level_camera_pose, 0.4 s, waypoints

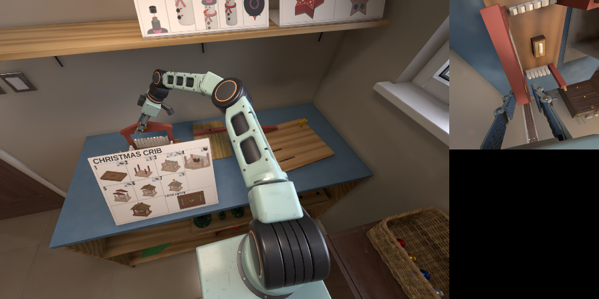R -399 595 613, -60 79 -11, 17 0 -99, 40. Base. Head -14 51. Camera 766, 0 78 63, 100 0 0
R400649403440579489517500401040 B500500500 E500500

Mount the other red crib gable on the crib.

R425647408440580490517500401040 E500499
